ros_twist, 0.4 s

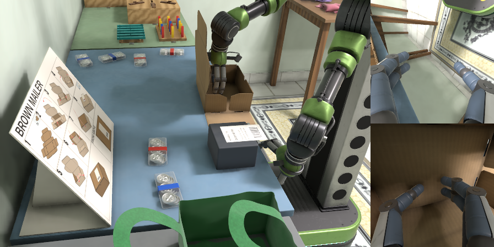R 435 4 827, 5 30 -95, -2 96 30, 30, tips 0 -24 145, 12 23 147, -12 23 147. L 335 321 727, 20 -75 -63, -12 62 -78, 82, tips 0 50 145, 12 -50 147, -12 -49 147. Base. Camera 722 1138 1416, -13 -83 -54, -99 14 2

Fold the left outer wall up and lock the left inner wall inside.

right_twist: {linear: {x: 0.000, y: 0.000, z: 0.000}, angular: {x: 0.00, y: 0.00, z: 0.00}}
right_gripper: {position: 0.036}
right_thumb: {thumb_x: 0.000, thumb_y: 0.000, thumb_z: 0.000}
right_index: {index_x: 0.000, index_y: 0.000, index_z: 0.000}
right_middle: {middle_x: 0.000, middle_y: 0.000, middle_z: 0.000}
left_twist: {linear: {x: 0.004, y: 0.002, z: 0.053}, angular: {x: 0.00, y: 0.00, z: 0.02}}
left_gripper: {position: 0.073}
left_thumb: {thumb_x: 0.000, thumb_y: -0.003, thumb_z: 0.000}
left_index: {index_x: 0.000, index_y: 0.008, index_z: 0.000}
left_middle: {middle_x: 0.000, middle_y: 0.008, middle_z: 0.000}
cmd_vel: {linear: {x: 0.000, y: 0.000}, angular: {z: 0.000}}
